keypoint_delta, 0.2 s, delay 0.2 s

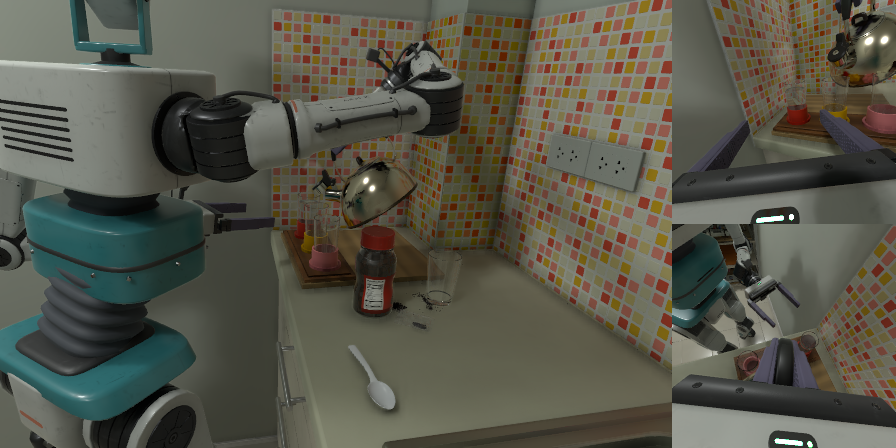R 12 152 1020, -65 75 14, 21 0 98, 21. L -188 339 1064, 76 13 63, 64 1 -77, 128. Base. Camera 437, 2 32 95, 100 -5 0

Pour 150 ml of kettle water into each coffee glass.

R493492500513508519504508478 L500499500 B500500500
